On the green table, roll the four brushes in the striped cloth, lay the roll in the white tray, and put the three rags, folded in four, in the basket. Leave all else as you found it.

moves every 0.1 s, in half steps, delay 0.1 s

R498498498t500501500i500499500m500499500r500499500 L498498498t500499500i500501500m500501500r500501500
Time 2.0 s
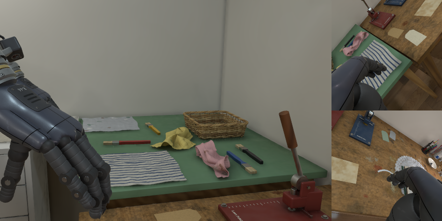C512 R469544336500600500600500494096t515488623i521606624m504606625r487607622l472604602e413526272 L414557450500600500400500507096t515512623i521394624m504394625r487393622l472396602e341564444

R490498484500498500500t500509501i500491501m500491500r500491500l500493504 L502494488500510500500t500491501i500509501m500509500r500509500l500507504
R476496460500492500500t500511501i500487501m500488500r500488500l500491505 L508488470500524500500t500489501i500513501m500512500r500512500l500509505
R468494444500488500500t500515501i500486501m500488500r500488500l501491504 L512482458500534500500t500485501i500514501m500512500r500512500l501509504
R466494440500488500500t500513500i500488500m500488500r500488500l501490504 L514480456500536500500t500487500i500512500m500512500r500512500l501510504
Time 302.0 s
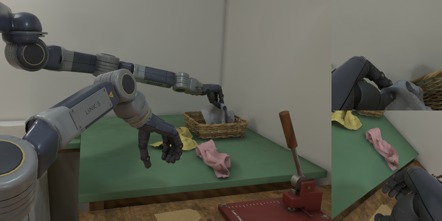C512 R496571435503599510576491564040t515519625i521574626m504574626r487575621l473577610e448543341 L559567589543585530430552451000t518460623i523447626m508450626r487453622l472451609e442522547

L480522484492498512500
L480524482492498512500
L480524482492498512500e498496500
L480524484492500510500e500496502
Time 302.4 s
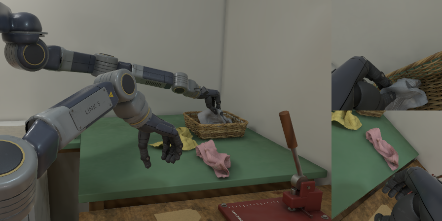C512 R496571435503599510576491564040t515519625i521574626m504574626r487575621l473577610e448543341 L555573586536590526427544448000t518460623i523447626m508450626r487453622l472451609e441522548

L480522484492500510500
L482520486494498510500
L484516488494498510500
L484514488494498510500
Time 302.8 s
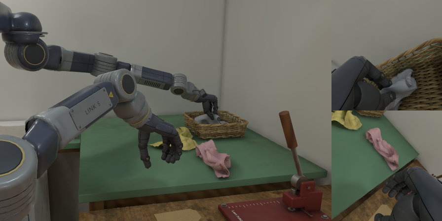C512 R496571435503599510576491564040t515519625i521574626m504574626r487575621l473577610e448543341 L552578583529593521425536445000t518460623i523447626m508450626r487453622l472451609e440522549

L484514488492500510500
L482514488492500510500
L482514488494498510500
L484514488494498510500
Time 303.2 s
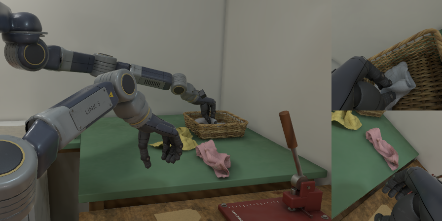C512 R496571435503599510576491564040t515519625i521574626m504574626r487575621l473577610e448543341 L548582580522596516422527443000t518460623i523447626m508450626r487453622l472451609e440522549

L486514488494500508500
L486510488494500508500
L484508488494498508500
L484508488494500508500
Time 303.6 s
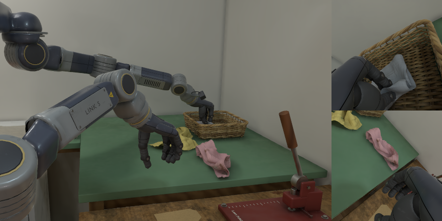C512 R496571435503599510576491564040t515519625i521574626m504574626r487575621l473577610e448543341 L545585578515598511421519441000t518460623i523447626m508450626r487453622l472451609e439523549

L486508490494500506500
L490504492498500504500
hold
hold
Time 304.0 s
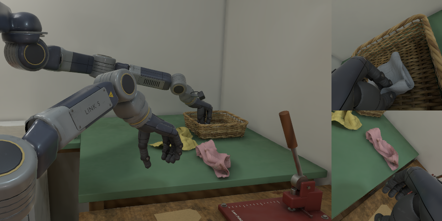C512 R496571435503599510576491564040t515519625i521574626m504574626r487575621l473577610e448543341 L543587576511599509421514441000t518460623i523447626m508450626r487453622l472451609e439523550

hold
Lt502468483i496523489m497511493r500499500l500498501
Lt500484493i498506497m497502496r500492501l499493501
Lt498504500i499493499m496488500r499485500l499486501
Lt497512501i499489499m497488499r500484500l500483500
Lt497516502i499488499m497486500
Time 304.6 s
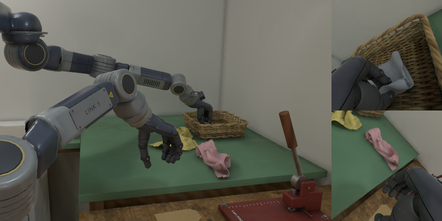C512 R496571435503599510576491564040t515519625i521574626m504574626r487575621l473577610e448543341 L543587576511599509421514441006t516462623i522441626m505441625r487440622l471438610e439523549

Li499492499m499493499r501494500
Lt500504501i500498500m500497500l501498500
Li500501500
L498490498t501502500i500497501m500497501r500496500l501496500
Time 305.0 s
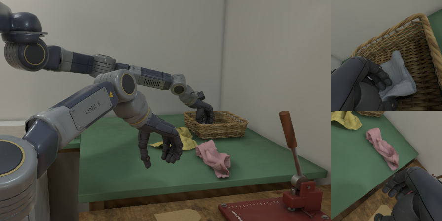C512 R496571435503599510576491564040t515519625i521574626m504574626r487575621l473577610e448543341 L543587576511599509421514441024t515473625i521434625m504434625r488434622l472432610e439523549

L498476498500502500500i500497500
L496466498i500497500m500497500
L494462498500502500500
L496462498500504500500e498478506
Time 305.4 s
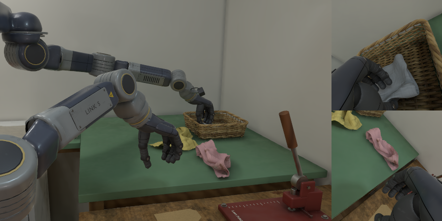C512 R496571435503599510576491564040t515519625i521574626m504574626r487575621l473577610e448543341 L543582576511599508420514441029t515475625i521431626m504431625r488431622l473428610e438521550

L498464498500504500500
L494464506500506500500
L490460520498510502500
L486458530498514502500
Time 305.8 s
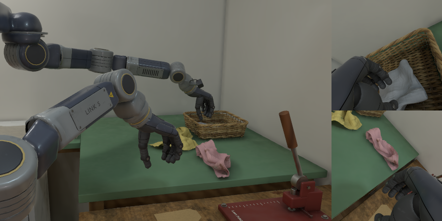C512 R496571435503599510576491564040t515519625i521574626m504574626r487575621l473577610e448543341 L542574577511599508418514445029t515475625i521431626m504431625r488430622l473428610e436517552

L486460532498516502500
L486460532500516502500
L486460532500516502500
L486464536498518502500
